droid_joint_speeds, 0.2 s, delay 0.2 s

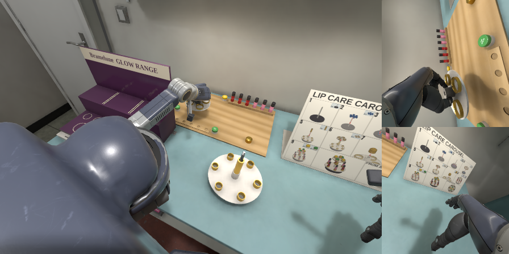R joints -32 43 20 113 -23 -114 -5, 479 -116 195, 0 0 -100, 100 0 0, 96, tips 15 -12 123, 21 106 124, 4 106 125, -13 107 122, -28 104 102. L joints 86 58 -73 89 43 -49 -43, 531 549 126, 30 64 -70, -91 42 0, 12, tips 15 -27 124, 15 -64 125, 7 -45 63, -10 -42 57, -22 -41 52. Torso joints 564. Base. Head 51 46. Camera 84 65 607, 44 54 -72, 77 -63 0

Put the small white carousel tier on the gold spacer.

[0.00, 0.02, -0.01, -0.01, -0.01, -0.01, -0.01, 0.00, 0.000, 0.000, 0.000, 0.000, 0.000, 0.000, 0.000, 0.000, 0.000, 0.000, 0.000, 0.000, 0.000, 0.000, 0.000, 0.31, 0.15, -0.03, 0.28, 1.27, -0.25, -1.21, 1.00, 0.000, 0.000, 0.000, 0.000, 0.000, 0.000, 0.000, 0.000, 0.000, 0.000, 0.000, 0.000, 0.000, 0.000, 0.000, -0.006, 0.000, 0.000, 0.00, 0.00, 0.00]
